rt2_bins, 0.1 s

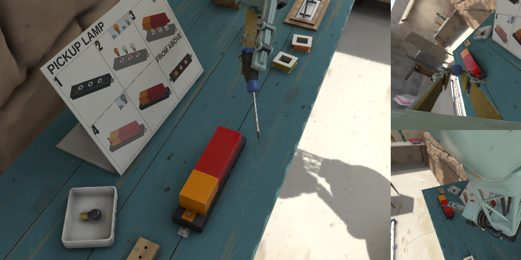R 819 326 203, -23 88 -42, 61 -20 -76, 32. Camera 623 1045 801, 28 -60 -75, -90 -43 0

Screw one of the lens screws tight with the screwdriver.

0 129 131 132 124 112 144 222
